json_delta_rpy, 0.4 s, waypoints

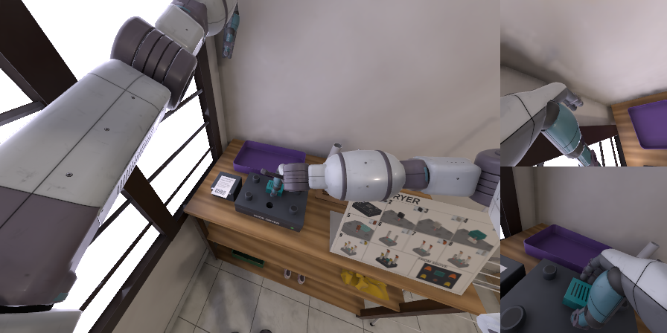R 590 -145 102, 7 21 -98, 92 -40 -2, 69, tips 21 13 153, 33 102 154, 9 102 154. L 924 47 550, -26 22 -94, -96 -4 26, 119, tips 21 14 152, 30 -130 154, 6 -130 154. Base. Camera 132 -4 712, 69 -3 -72, -5 -100 0

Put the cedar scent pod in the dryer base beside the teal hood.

{"right": {"position": {"x": -5.3, "y": -32.4, "z": 39.1}, "rotation": {"roll": 0.1, "pitch": -0.2, "yaw": 0.5}, "grip": 0.57, "thumb": {"thumb_x": 0.0, "thumb_y": 1.0, "thumb_z": 0.0}, "index": {"index_x": 0.0, "index_y": -0.2, "index_z": 0.0}, "middle": {"middle_x": 0.0, "middle_y": -0.1, "middle_z": 0.1}}, "left": {"position": {"x": 0.1, "y": -0.1, "z": -0.8}, "thumb": {"thumb_x": 0.0, "thumb_y": -0.1, "thumb_z": 0.0}}, "base": {"forward": 0.0, "left": -0.1, "turn_left": 0.0}}
